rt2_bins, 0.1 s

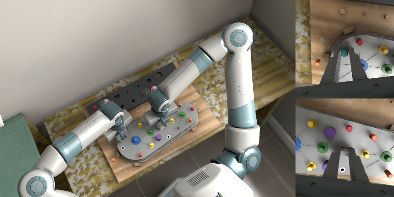R 405 -148 66, 0 0 -100, -25 -97 0, 21. L 485 12 70, 0 0 -100, 0 -100 0, 21. Base. Camera 37 157 1292, 37 -26 -89, -69 -72 -8

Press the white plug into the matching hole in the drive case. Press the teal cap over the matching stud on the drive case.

0 128 128 128 128 128 128 184 128 128 128 128 128 128 193 128 128 128
